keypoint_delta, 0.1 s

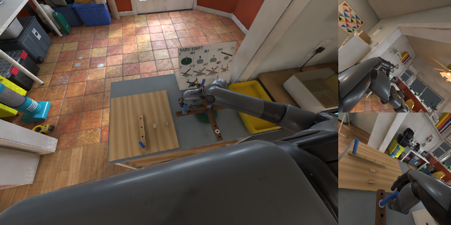R 101 614 378, -7 100 2, -94 -7 32, 26, tips 17 26 123, 25 68 125, 6 68 125, -13 41 64. L -537 4 204, -10 -1 100, 97 24 10, 96, tips 17 13 122, 29 -106 123, 6 -107 125, -18 -107 121. Base. Head -13 62. Camera 777, 0 88 48, 100 0 0

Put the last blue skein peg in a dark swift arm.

R500500500496500502504500499t500500500i500500500r500499503 L500500500
